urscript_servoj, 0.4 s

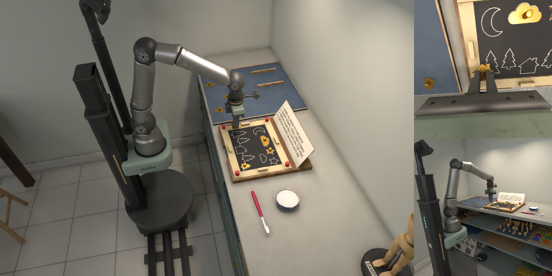R joints 14 9 -3 109 1 62 -18, 455 -126 71, 0 1 -100, 0 -100 -1, 11. Torso joints 279. Base. Camera 232 -1123 1010, 6 70 -71, 98 -16 -8
servoj([0.2450, 0.1607, -0.0594, 1.8945, 0.0184, 1.0894, -0.3125])
rq_move(230)
set_torso([0.279])
set_base([0.000, 0.000, 0.0000])

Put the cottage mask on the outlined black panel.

servoj([0.3803, 0.2387, -0.1322, 1.8095, 0.0381, 1.0976, -0.5264])
rq_move(255)
